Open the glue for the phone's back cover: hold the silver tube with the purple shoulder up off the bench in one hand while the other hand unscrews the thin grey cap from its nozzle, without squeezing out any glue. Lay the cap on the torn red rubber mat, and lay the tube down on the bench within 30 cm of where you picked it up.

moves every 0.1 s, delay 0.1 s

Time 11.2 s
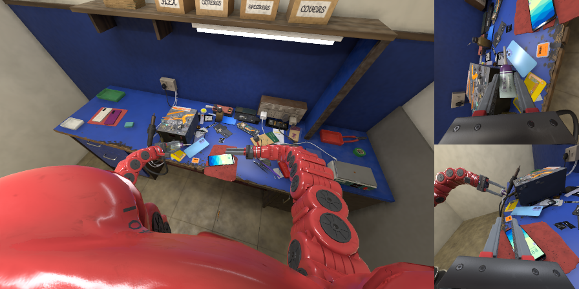C553 R510665362404522516524545586022e577613318 L445667374547552571510577437033e414640276

R465486500473503500500 L512490488542498491500
R465484501474503500500 L513491487542498491500
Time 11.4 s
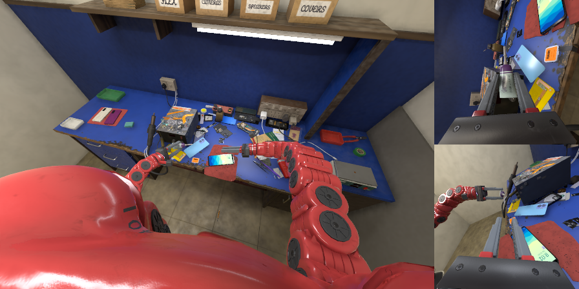C553 R505662363404524514525557578022e573608321 L448665372550532581515589456033e421650268

R464484499474503500500 L515489486542499491500
R465484497475504500500 L515488486542499491500
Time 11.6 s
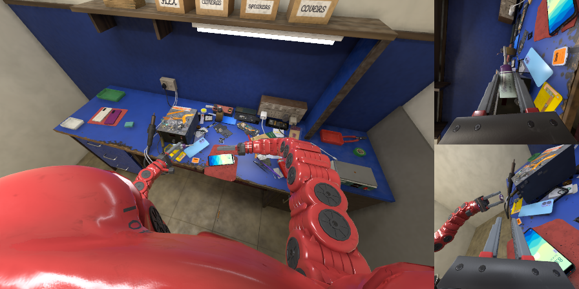C553 R499660363404526512527568568022e568604324 L449664370550510586520595477033e432660264

R466483497476504500500 L516486485541499492500
R466483495476504500500 L512487488531499494500
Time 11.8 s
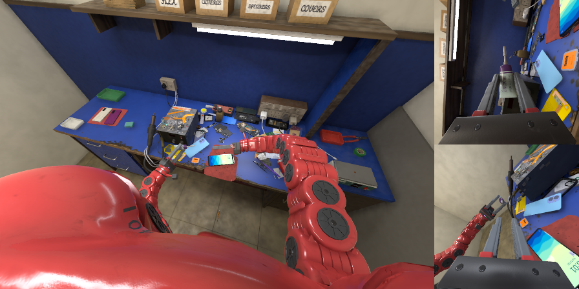C553 R493658363404527510528577557022e564600326 L452663368549488586525597499033e442666265

R466484494477504501500 L507491492518499497500
R474486496483503501500
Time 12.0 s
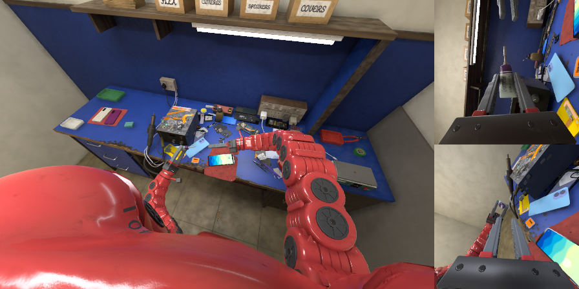C553 R488655363404528509529584545022e559596327 L454661366547467582530593520033e447669269

L501499498
L501500499500501501500
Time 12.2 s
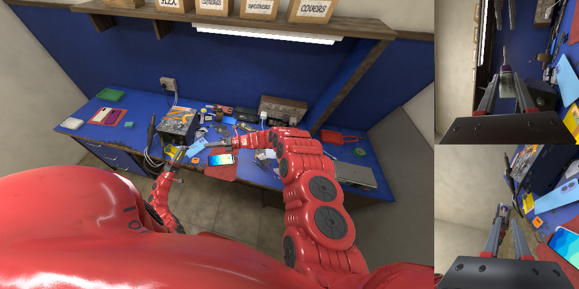C553 R483653362404529508529589535022e555593328 L455660365547462580530592526033e447670270

L501500499
R501499498
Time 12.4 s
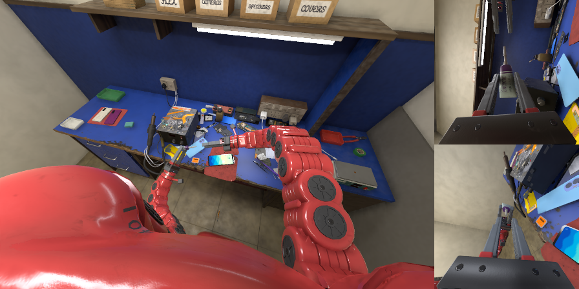C553 R481652362404529507529590531022e554592328 L455660365547462580530592526033e447670270

hold
hold
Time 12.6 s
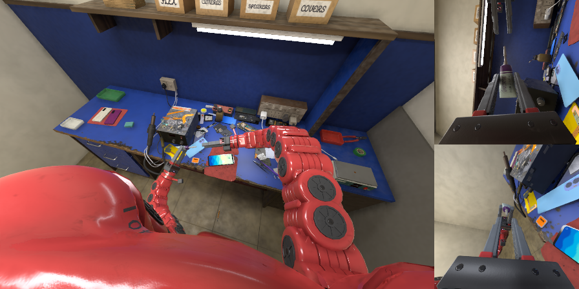C553 R481652362404529507529590531022e554592328 L455660365547462579530592526033e447670270

hold
R501498498
R501497497
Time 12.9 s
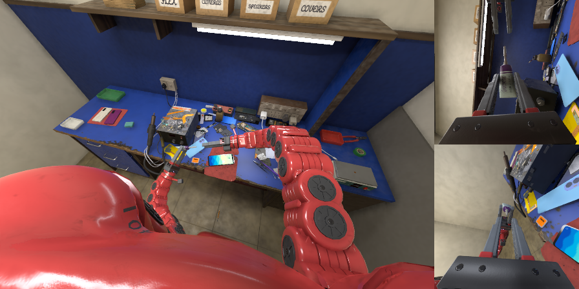C553 R481652362404529507529590531022e554592328 L455660365548462579530592526033e447670270

L500499500
R500498498
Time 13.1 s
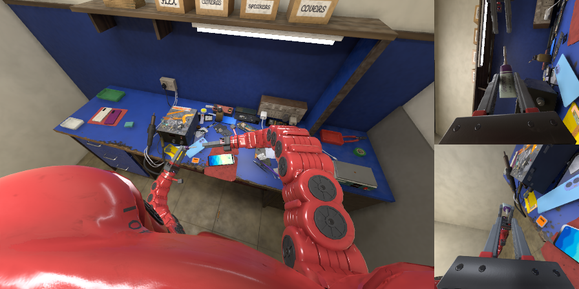C553 R481652362404529507529590531022e554592328 L455660365548462579530592526033e447670270

L500499499
hold
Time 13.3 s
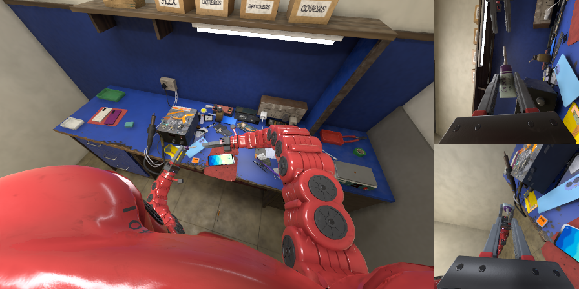C553 R481652362404529507529590531022e554591328 L455660365548462579530592526033e447670270

hold
R496501499487504501500
R491503500474508502497
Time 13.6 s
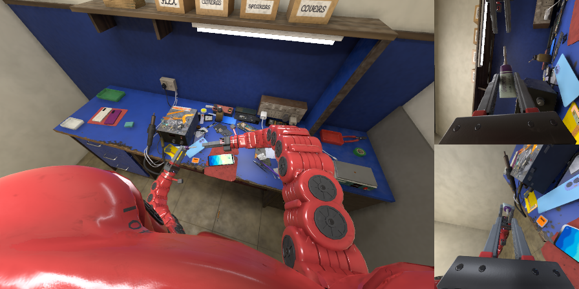C553 R481652362404529507529590531022e554591328 L455660365548462579530592526033e447670270

R486504500463511503500
R484505501459512504500
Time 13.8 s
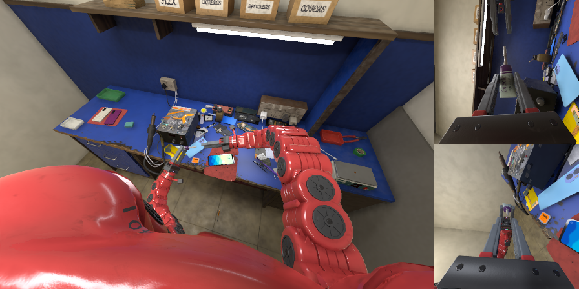C553 R480652362404529507529594515022e553592328 L455660365548462579530592526033e447670270

R485505501459513504500
R484505501460513504500
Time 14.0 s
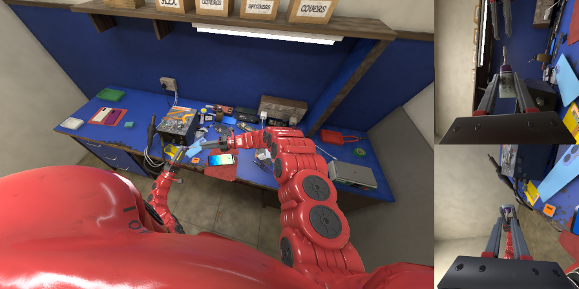C553 R477654362404528506527596491019e551594328 L455660365548462579530592526033e447670270

R483504502465512503500
R480505501470510503500
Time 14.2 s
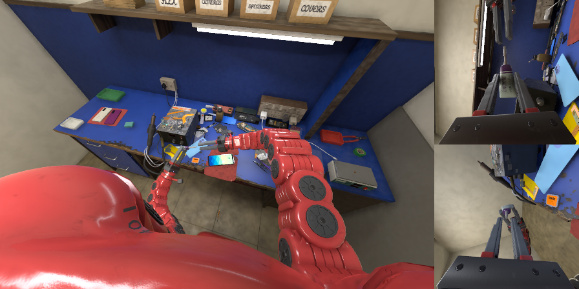C553 R475655362404527507524592468019e549595328 L455660365548462579530592526033e447670270

R479505501478507502500
R481505500484505501481
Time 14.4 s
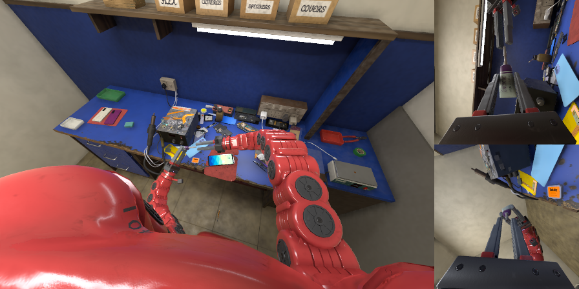C553 R471656363404527508520585452019e547597328 L455660365548462579530592526033e447670270

R487503500490503501500 L501499499
R493501499
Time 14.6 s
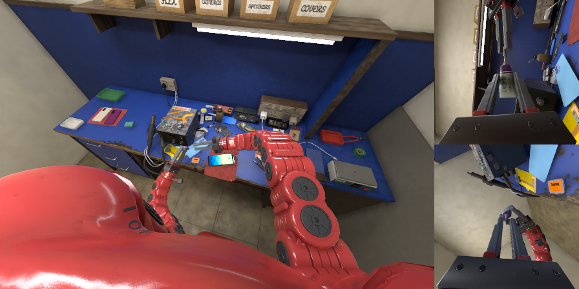C553 R468656363404527508519581444008e544598328 L455660365548462579530592526033e447670270

hold
hold
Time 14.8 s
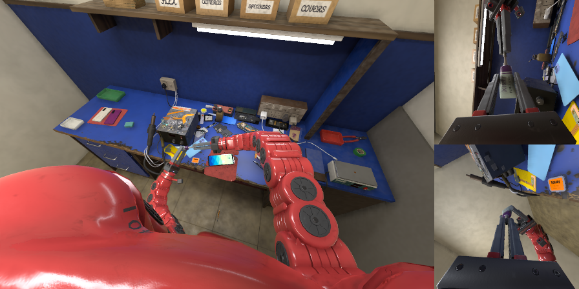C553 R467657363404527508518579442007e543599328 L454660365547462580530592526033e447670270

hold
R499499498522494498500 L502498499
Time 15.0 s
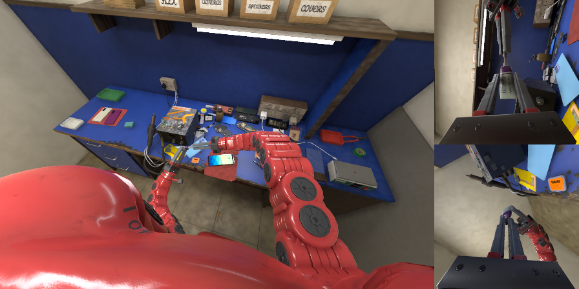C553 R467657363404527508517579442007e543599328 L454660365547462580530592526032e447670270

R499499498544488496500
R499499498563482495500
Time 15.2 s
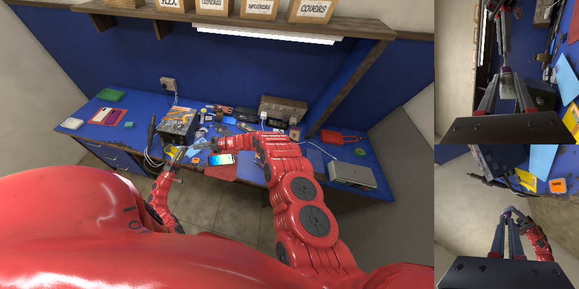C553 R467657363404527508520584450007e543599328 L454660365547462580530592526032e447670270

R499499497570480494500
R499499497572479494500
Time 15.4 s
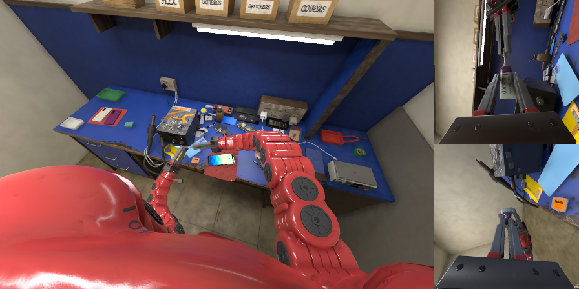C553 R467657364404527508526595484007e543599328 L454660365547462580530592526032e447670270

R500499497572480494500e507507498
R500499498572479495500 L501498499500500500497
